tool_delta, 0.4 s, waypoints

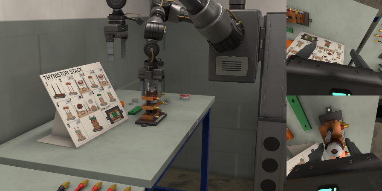R 36 364 1648, 0 100 0, 94 0 -34, 70. L -96 159 1365, 0 100 0, -32 0 -95, 110. Base. Camera 487, 0 22 98, 100 0 0

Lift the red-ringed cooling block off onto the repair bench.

R501500500500500500458 L500500500 B500500500
